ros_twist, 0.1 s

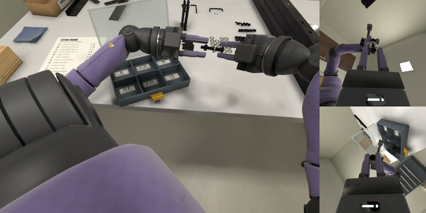R 427 192 165, 6 90 -43, -44 -36 -82, 14. L 395 236 164, 64 -77 -1, 58 47 66, 22. Camera 109 56 404, 34 41 -85, 76 -65 0

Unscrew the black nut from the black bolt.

right_twist: {linear: {x: 0.000, y: 0.000, z: 0.000}, angular: {x: 0.00, y: 0.00, z: 0.00}}
right_gripper: {position: 0.000}
left_twist: {linear: {x: 0.001, y: 0.000, z: 0.000}, angular: {x: 1.37, y: -1.64, z: -0.08}}
left_gripper: {position: 0.022}
